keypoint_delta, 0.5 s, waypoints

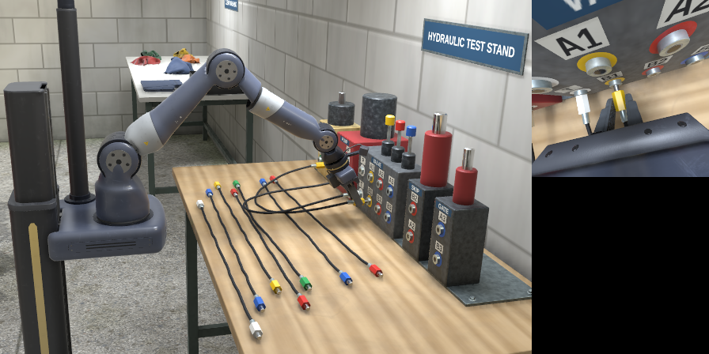R 277 628 1755, 48 87 13, 25 0 -97, 20. Base. Camera 694, 1 30 95, 100 -2 0

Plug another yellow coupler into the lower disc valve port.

R520499504510497481500497520 B499500500
